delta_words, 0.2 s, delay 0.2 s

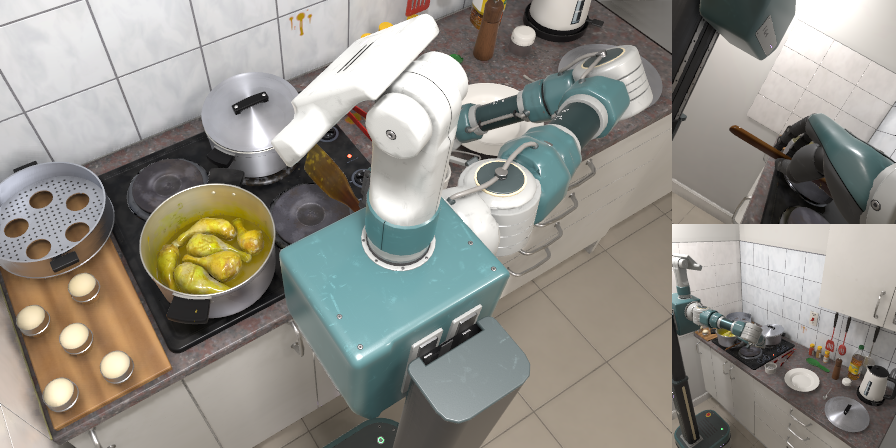R 70 934 652, -38 75 -54, -61 -64 -47, 2, tips 13 38 124, 25 56 125, 1 54 124, -10 43 56, -22 42 51. Base. Camera 1084, 0 82 57, 100 1 0

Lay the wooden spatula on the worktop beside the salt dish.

R left 1 tipaway 0 close 2t499528487i496487495m504486492r500500500l500500500 B500488500
